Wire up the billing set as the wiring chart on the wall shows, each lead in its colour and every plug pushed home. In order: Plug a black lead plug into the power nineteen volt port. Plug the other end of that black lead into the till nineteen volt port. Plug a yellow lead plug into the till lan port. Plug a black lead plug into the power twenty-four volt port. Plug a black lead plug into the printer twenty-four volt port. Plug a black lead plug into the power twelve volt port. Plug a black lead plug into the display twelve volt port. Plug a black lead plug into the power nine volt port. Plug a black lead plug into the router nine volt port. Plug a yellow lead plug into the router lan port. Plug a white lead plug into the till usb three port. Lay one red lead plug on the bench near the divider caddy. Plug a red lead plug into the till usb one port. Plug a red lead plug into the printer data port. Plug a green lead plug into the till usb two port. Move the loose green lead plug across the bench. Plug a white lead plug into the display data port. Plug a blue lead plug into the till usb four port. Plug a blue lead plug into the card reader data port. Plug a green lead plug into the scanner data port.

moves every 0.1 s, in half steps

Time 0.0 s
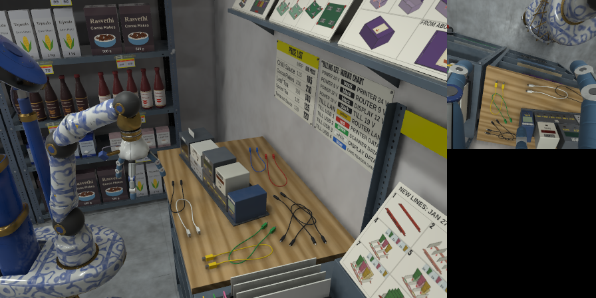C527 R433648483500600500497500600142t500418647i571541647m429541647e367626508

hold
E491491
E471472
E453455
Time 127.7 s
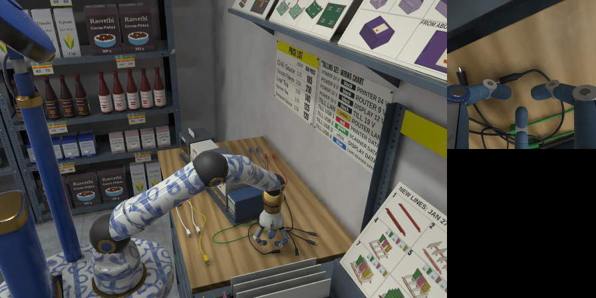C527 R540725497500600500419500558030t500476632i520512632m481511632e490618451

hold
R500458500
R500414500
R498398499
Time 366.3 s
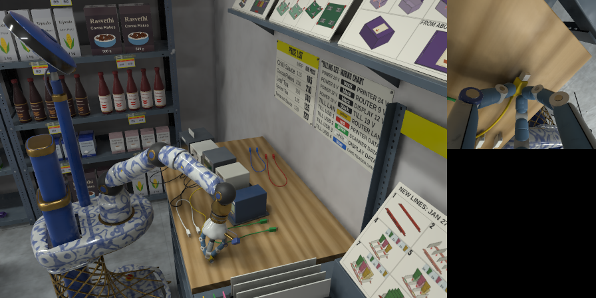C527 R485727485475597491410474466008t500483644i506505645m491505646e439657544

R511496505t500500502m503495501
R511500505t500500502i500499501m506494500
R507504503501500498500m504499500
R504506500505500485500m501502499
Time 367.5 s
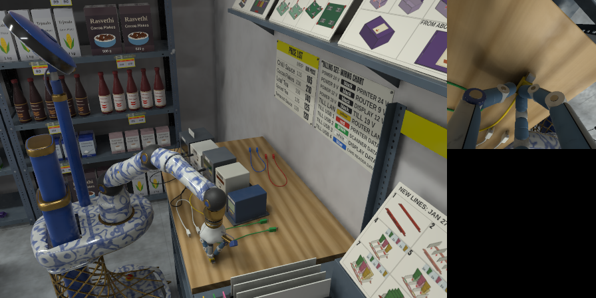C527 R487727486492599509407495465006t500483647i506501646m492505647e435656537

R501512503501500494500i501501501m501500500
R501520507500500491500t500501499i500502500m499500500
R502524510497500492500t500502497m499500500
R505528509495500496500t500502495
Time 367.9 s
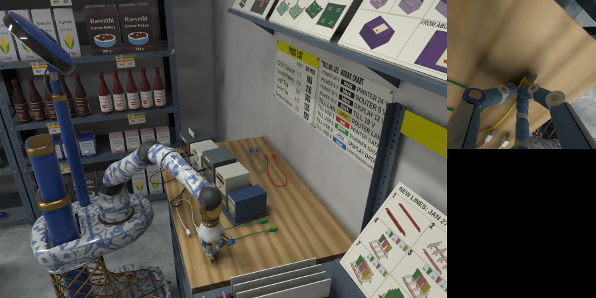C527 R487728487498600507406500465004t500484644i505500644m494506645e432652539

R507528508495500497500t500502494i500502501e494490508
R507528508495500497500t500495496i501503498m498499499e495490511
R507526508493500497500t500492496i502504495m497498496e498490514
R507526508493498497500t500494496m496498496
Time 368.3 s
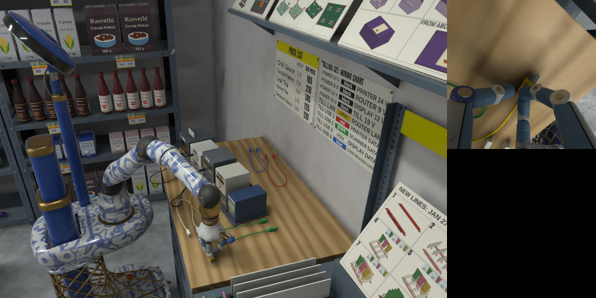C527 R487729488500600501406500465007t500479638i506501639m495507639e431649542

R504520506495490497500t500499496i502504498m495497499
R500516504496484498500t500504494i502504501m494497502
R500514504496480498500t500504495i502504502m494497504
R498512504496480500500t500504497i502505503m493498505
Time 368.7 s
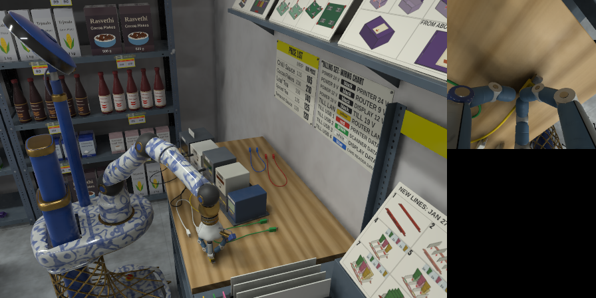C527 R487730488501600498410500456005t500482633i507502637m494505637e429647544

R497512501494480499500t500503500i501505504m493499506
R497514501492480498500t500504500i501505505m492500507
R496514500492482498500t500504499i501506505m491501507
R496516500489482499500t500504499i502506506m490502508
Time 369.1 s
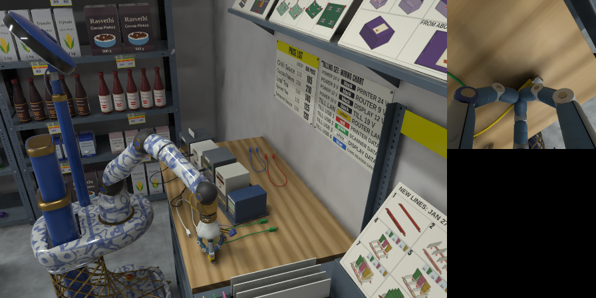C527 R487730488504600491419498442001t500487631i506501637m494501637e427644546

R495518502487482498500t500504499i503507506m489503509
R495520502487482498500t500503500i503508506m489505509
R494522499486482498500i503509507m487506510
R495524497485482499500i504509506m486507510
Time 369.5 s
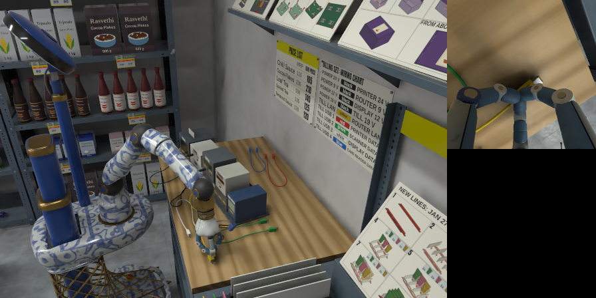C527 R486729488509598481427494432000t500489632i506501639m495501638e424641550

R493526497482484500500i504509506m485508510
R494528495480484499500i504510507m484509511
R492530494480484499500m483511511
R493530492482486500500i504510506m482512512
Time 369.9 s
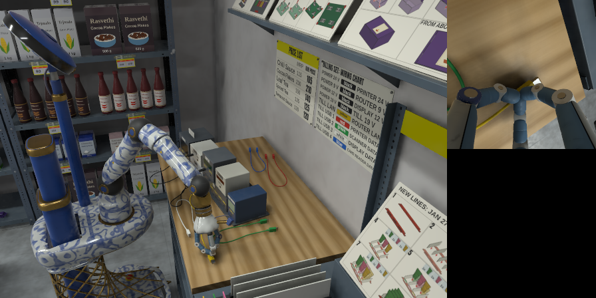C527 R486729488514594468436485425000t500489632i507502640m495500638e421637555

R494530490490492502500m480513512
R494530490496496503500m479514513
Ri504508505m478515513
Rm477517513
Ri502507505m476517514
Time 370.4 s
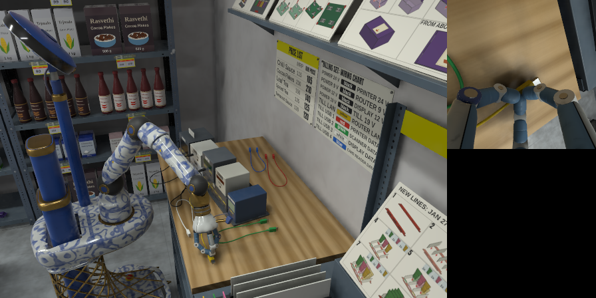C527 R486729488516592465438482423002t500489632i509506641m495500638e420636557

R496530489505504504500i502506504m476518514
R498528490513512504500i501505504m476519514
R498528490522516506500i501504503m476519513
R498526490523516507500i500503503m475519513
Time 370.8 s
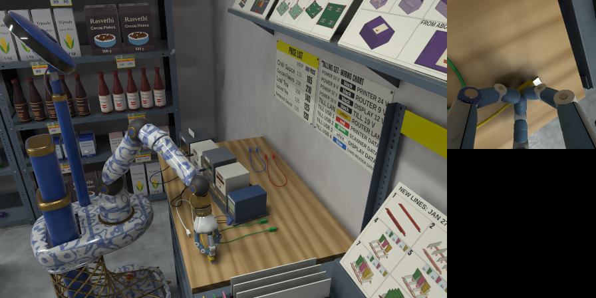C527 R486729488513595472433487426002t500489632i509507642m494501639e422637554

R499526493522518506500i499503502m475520512
R498526495519518507500i499502502m476520512
R498526495519518507500t500501499i499501502m476520512
R499526497517518506500m477520511
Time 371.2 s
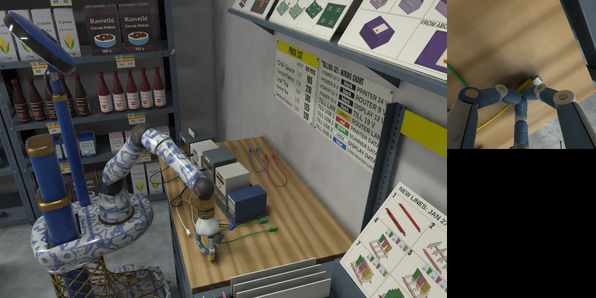C527 R486728488507598484425494434003t500491631i508507643m492504641e425641550

R499526497517518506500i498500501
R500526500515518505500i498499500
R500526500513518504500m479518510
R500524500512520503500i499498500
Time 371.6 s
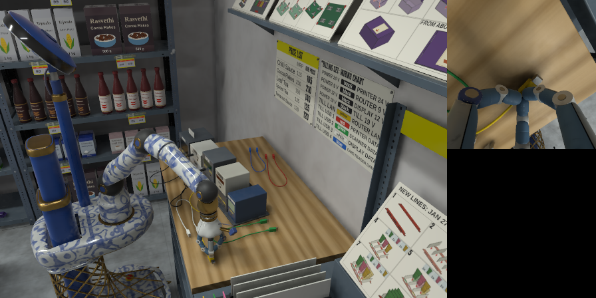C527 R487728488503600493417498445003t500491631i506506642m492507642e428645546

R500524500510520503500i499498500m479516510
R502524501508520502500i500497500m479515510
R502522501507520503500m478513510
R503522499505520503500i501498500m478513510
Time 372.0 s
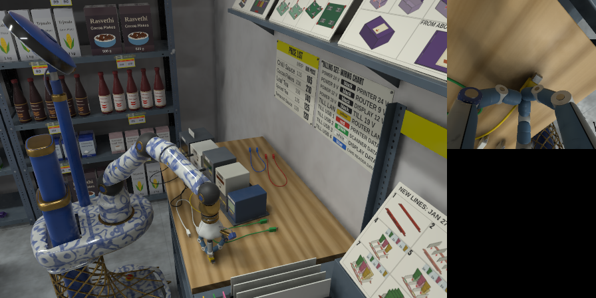C527 R487728488500600498409500458003t500491631i505504641m492510642e430648544

R503522499506516501500i501499499
R501522498508508502500m479511509
R500522496510502503500m480510509
R498522495510500503500i501500500m480509509
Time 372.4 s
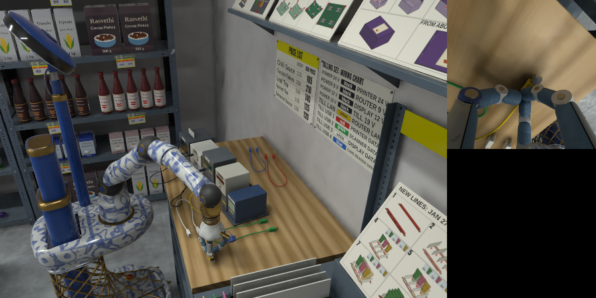C527 R488728488499600503406500465004t500491631i506503641m491511642e432650542

R497518496510500503500m481507509
R498514495507500503500m481506509
R497508492506500505500m481505508
R499502493503500508500m483505507
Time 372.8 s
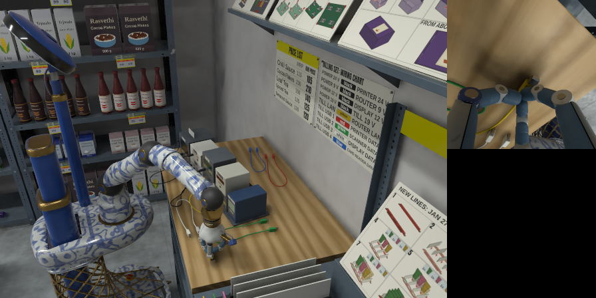C527 R487729487495600509406498465011t500491631i506503640m479512649e433654538

R499494493501500507500t500497501i503501498m503497495
R499494497t500495502i504502497m511494490
Rt500493502i506504496m511495488
Rt500496500m506498492
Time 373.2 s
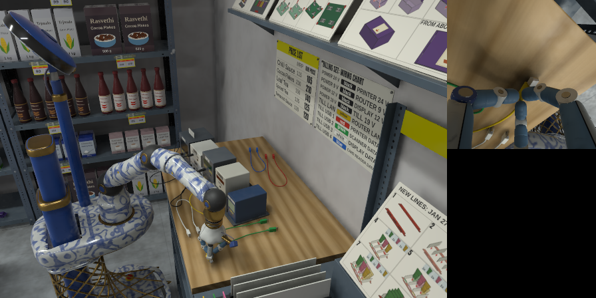C527 R487728486492599509407496465012t500486633i509505637m484508641e434656537

Rt500498498m502500495
Rt500497499i504502499m499501497
R498500499492490498500t500495500i506504498m495503497
R496500503483478494500t500495501i507504498m493504498
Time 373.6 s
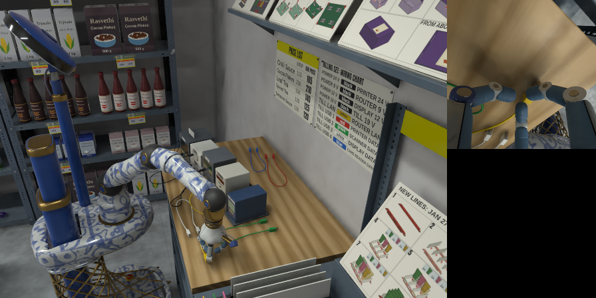C527 R487728486492599507408495462018t500482632i514508635m485509635e434655538

R496500505478472491500t500496501i506503498m495503498
R496500505475470492500i503502499
R496500505475470492500t500498500
R496500505477472493500
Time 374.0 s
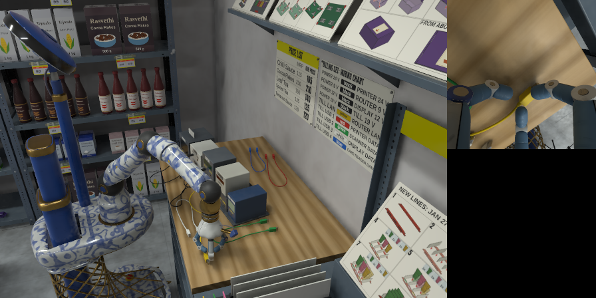C527 R486728486499599488418492444029t500478633i520511633m480511633e429645547

R496500505477472493500
R496502505475470492500i500500499
R494502504475470492500
R495500502478472491500
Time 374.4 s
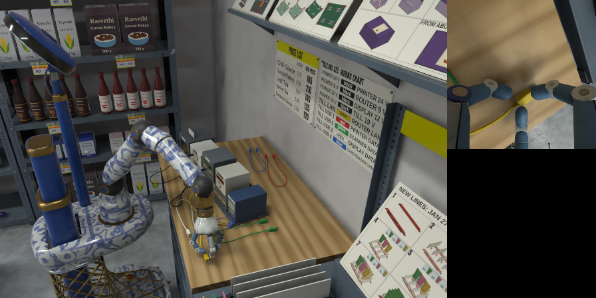C527 R485728486509595471432485428029t500477632i519511633m480511633e423638555

R496500503485480495500
R499500502
hold
hold
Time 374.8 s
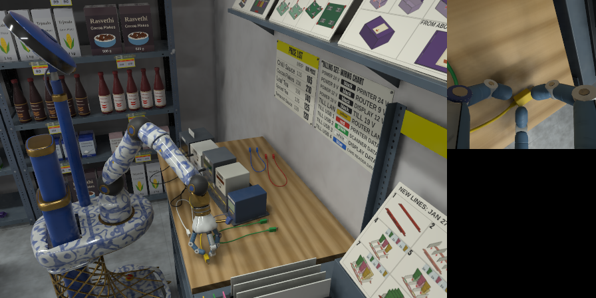C527 R485728487514593466438481424029t500477632i519511632m480511633e420636557

R500508500
R500518500
R500522500
R501526498
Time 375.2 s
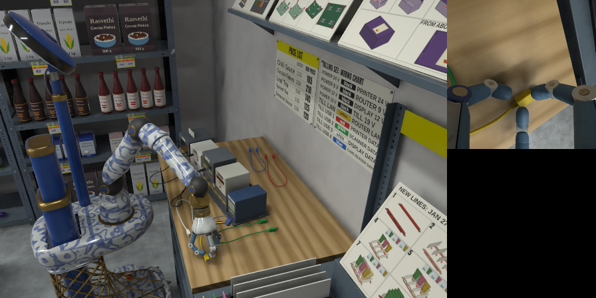C527 R485730487514593465438481424028t500477632i519511632m483512629e421636557

R503524499m496500504
R505520498m494500507
Rm492500509
Rm491500510
Rm490500511
Rm488500512
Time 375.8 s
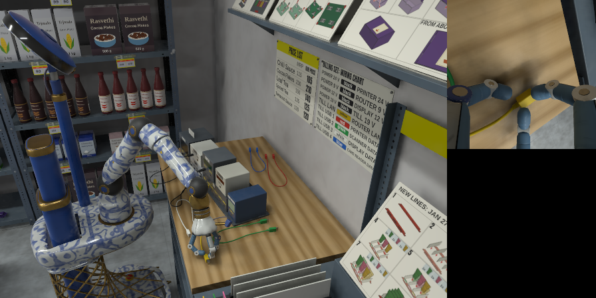C527 R484731487513593465438481424027t500477632i519511632m485512626e422637557

Rm487500513
R506514496m486500514
R506512496m484500514
R505506498m483500513e495500491
